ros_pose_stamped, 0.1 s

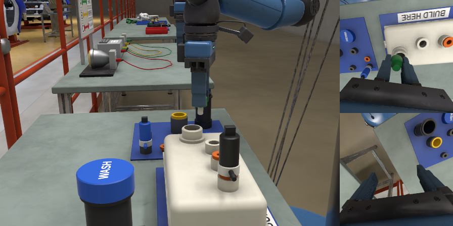R 459 39 254, 0 0 -100, 0 100 0, 94. L 331 522 191, 0 -1 -100, 0 100 -1, 26. Base. Camera 219 1256 400, 22 -92 -31, -97 -23 -2
right_pose: {position: {x: 0.4594, y: 0.0388, z: 0.2539}, orientation: {x: 0.000, y: -1.000, z: 0.000, w: 0.000}}
right_gripper: {position: 0.0940}
left_pose: {position: {x: 0.3309, y: 0.5216, z: 0.1911}, orientation: {x: 0.001, y: 1.000, z: -0.004, w: 0.002}}
left_gripper: {position: 0.0263}
base: {forward: 0.0000, left: 0.0000, turn_left: 0.000}

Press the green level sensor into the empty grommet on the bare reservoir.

right_pose: {position: {x: 0.4594, y: 0.0390, z: 0.2538}, orientation: {x: 0.000, y: -1.000, z: 0.000, w: 0.000}}
left_pose: {position: {x: 0.3100, y: 0.5735, z: 0.1928}, orientation: {x: 0.001, y: 1.000, z: -0.001, w: 0.001}}
left_gripper: {position: 0.0000}
base: {forward: -0.0002, left: 0.0001, turn_left: 0.000}
